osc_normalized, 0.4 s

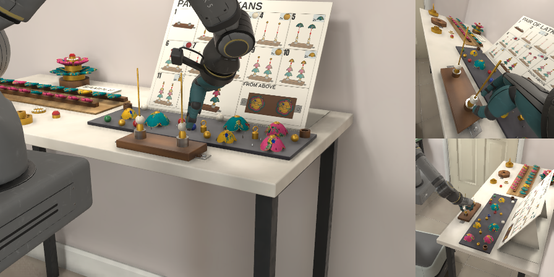R 461 -130 63, -15 27 -95, 91 42 -2, 15, tips 13 20 104, 13 59 106, 5 36 62. Camera -422 -512 344, 88 35 -31, 36 -93 0

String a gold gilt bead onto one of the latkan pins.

[0.145, -0.274, 0.038, 0.002, 0.001, -0.434, 0.62, 0.000, 0.000, 0.000, 0.000, 0.000, 0.000, 0.000, 0.000, 0.000]
